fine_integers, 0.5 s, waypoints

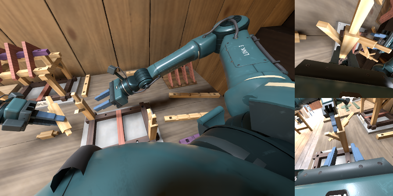R 414 8 133, 23 89 -40, 97 -25 1, 44. L 421 156 111, -17 -69 -70, -19 -68 71, 23. Base. Head -30 48. Camera 98 -39 443, 58 -33 -74, -50 -87 0
41391,828,13273,-17207,-13435,-11321,4391,42085,15643,11097,23351,-3048,-1115,2316,0,0,0,-5219,8384

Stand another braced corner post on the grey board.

41395,820,13278,-17208,-13441,-11297,4391,36587,13849,12613,20853,-9518,1908,1,-11,9,3,-5217,8384
